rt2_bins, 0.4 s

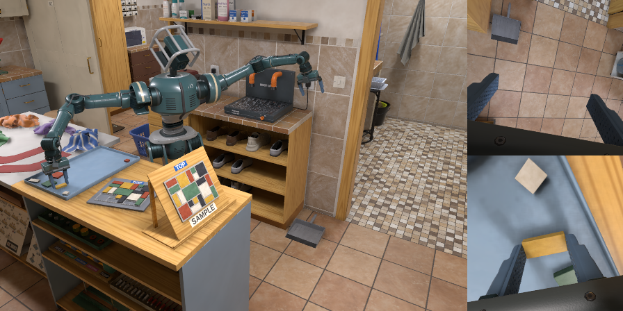R 269 -691 887, 0 0 -100, 24 -97 0, 50. L 417 693 1183, 13 34 -93, 85 45 28, 110. Base. Camera 1971 -665 1756, -79 43 -44, 48 88 0

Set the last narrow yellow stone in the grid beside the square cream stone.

0 154 150 151 128 129 117 148 128 128 128 128 128 128 0 128 128 128
